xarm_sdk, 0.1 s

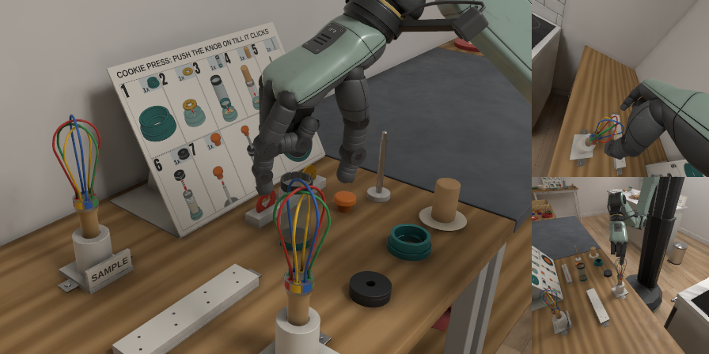R 600 233 268, 4 5 -100, 67 74 6, 52, tips 19 8 149, 19 105 150, 8 53 90, -13 48 80. Camera 398 775 567, 37 -80 -46, -91 -42 0
arm.set_servo_cartesian([600.0, 232.6, 267.8, 176.7, -0.2, 138.1])
arm.set_gripper_position(382)
arm.move_thumb(19.2, 7.8, 148.8)
arm.move_index(19.4, 104.7, 150.0)
arm.move_middle(8.2, 52.7, 89.6)
arm.move_ring(-13.4, 48.2, 79.7)

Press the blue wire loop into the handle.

arm.set_servo_cartesian([593.6, 230.5, 257.9, 172.2, -0.2, 144.1])
arm.set_gripper_position(383)
arm.move_thumb(19.1, 7.7, 148.8)
arm.move_index(19.3, 105.5, 150.0)
arm.move_middle(8.2, 52.7, 89.7)
arm.move_ring(-13.4, 48.2, 79.8)
